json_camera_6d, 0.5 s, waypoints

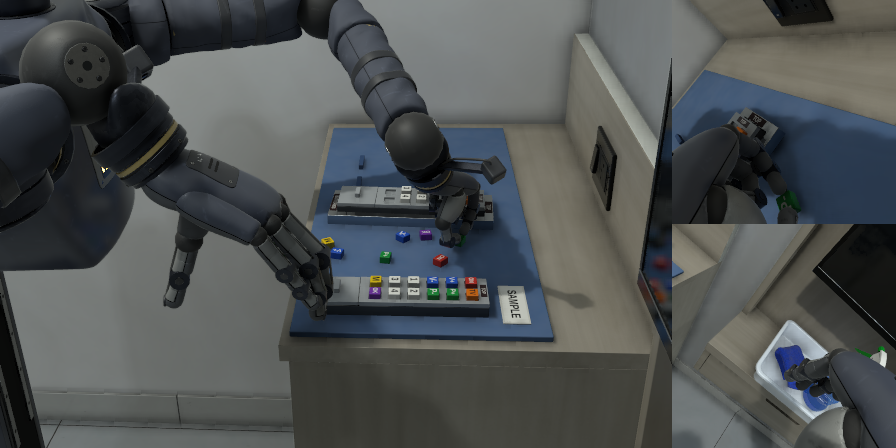R -75 57 720, 3 88 47, 100 -3 -1, 96, tips 15 -12 123, 21 106 124, 4 106 125, -13 107 122, -28 104 102. L 176 24 1263, 5 87 49, -54 44 -72, 5, tips 18 -32 107, 18 -60 108, 6 -44 69, -9 -40 62, -21 -39 56. Base. Camera 643, -3 -88 -47
{"right": {"position": [-0.075, 0.057, 0.720], "rotation": [-0.002, -0.466, 0.885, 1.000, -0.026, -0.011], "gripper": 0.096, "thumb": [0.015, -0.012, 0.123], "index": [0.021, 0.106, 0.124], "middle": [0.004, 0.106, 0.125], "ring": [-0.013, 0.107, 0.122], "little": [-0.028, 0.104, 0.102]}, "left": {"position": [0.176, 0.024, 1.263], "rotation": [0.843, 0.228, -0.487, -0.536, 0.436, -0.723], "gripper": 0.005, "thumb": [0.018, -0.032, 0.107], "index": [0.018, -0.060, 0.108], "middle": [0.006, -0.044, 0.069], "ring": [-0.009, -0.040, 0.062], "little": [-0.021, -0.039, 0.056]}, "base": [0.000, 0.000, 0.000]}

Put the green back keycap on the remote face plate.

{"right": {"position": [-0.075, 0.056, 0.720], "rotation": [-0.002, -0.465, 0.885, 1.000, -0.026, -0.011], "gripper": 0.096, "thumb": [0.015, -0.012, 0.123], "index": [0.021, 0.106, 0.124], "middle": [0.004, 0.106, 0.125], "ring": [-0.013, 0.107, 0.122], "little": [-0.028, 0.104, 0.102]}, "left": {"position": [0.172, -0.004, 1.269], "rotation": [0.285, 0.441, -0.851, -0.957, 0.188, -0.223], "gripper": 0.000, "thumb": [0.018, -0.038, 0.103], "index": [0.019, -0.053, 0.105], "middle": [0.006, -0.044, 0.065], "ring": [-0.010, -0.041, 0.057], "little": [-0.021, -0.040, 0.053]}, "base": [0.000, 0.000, 0.000]}
